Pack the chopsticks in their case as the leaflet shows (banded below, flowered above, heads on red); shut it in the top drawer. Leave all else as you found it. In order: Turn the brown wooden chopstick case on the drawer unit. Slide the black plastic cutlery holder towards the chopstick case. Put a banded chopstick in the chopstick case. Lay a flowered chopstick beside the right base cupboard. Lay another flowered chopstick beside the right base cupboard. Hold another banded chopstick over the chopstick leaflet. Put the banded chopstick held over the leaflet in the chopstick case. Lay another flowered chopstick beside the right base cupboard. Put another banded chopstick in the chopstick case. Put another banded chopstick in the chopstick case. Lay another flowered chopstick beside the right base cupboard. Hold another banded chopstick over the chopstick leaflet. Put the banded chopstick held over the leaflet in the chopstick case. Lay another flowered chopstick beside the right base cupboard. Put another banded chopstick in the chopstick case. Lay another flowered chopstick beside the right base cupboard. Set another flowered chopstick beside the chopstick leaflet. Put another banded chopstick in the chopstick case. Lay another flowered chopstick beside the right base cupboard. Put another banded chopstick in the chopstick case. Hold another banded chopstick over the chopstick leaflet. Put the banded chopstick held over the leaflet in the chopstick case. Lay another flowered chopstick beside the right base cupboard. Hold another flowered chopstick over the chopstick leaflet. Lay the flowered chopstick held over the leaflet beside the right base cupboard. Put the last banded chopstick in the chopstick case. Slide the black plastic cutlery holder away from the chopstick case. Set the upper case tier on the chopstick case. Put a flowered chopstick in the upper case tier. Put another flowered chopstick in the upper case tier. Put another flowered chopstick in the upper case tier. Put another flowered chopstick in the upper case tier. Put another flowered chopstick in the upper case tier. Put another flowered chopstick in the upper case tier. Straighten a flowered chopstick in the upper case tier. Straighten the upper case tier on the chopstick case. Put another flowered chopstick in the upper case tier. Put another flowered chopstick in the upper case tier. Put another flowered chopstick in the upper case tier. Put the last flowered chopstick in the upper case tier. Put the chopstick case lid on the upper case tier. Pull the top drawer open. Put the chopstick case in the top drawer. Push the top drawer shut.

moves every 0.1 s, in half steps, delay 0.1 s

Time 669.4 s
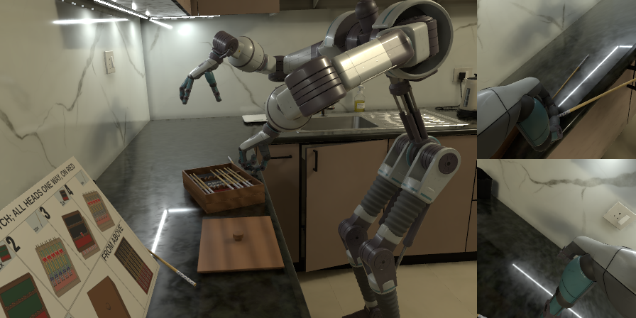C516 R460553674500600501402500482119t521486652i530630654m506630654e551531768 L511613609501600501597500475000t524453633i527432635m509446582e546524490

L500452493519500496500m500499499e532478461
L493450478519496493500e540472452
L489452462516490494500e544468450
L481462440510484492500e549468451
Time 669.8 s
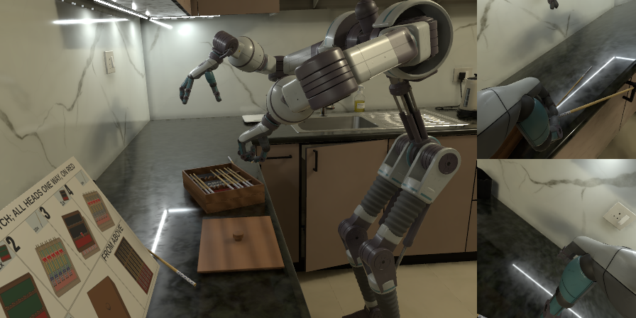C516 R460553674500600501402500482119t521486652i530630654m506630654e551531768 L510603607503599512597500476000t524453632i528432635m509445581e552519483

L476468423504478493500e551468450
L473472409500476493500e555466452
L474478404498474492500e554468454
L472478401498472492500e555470459
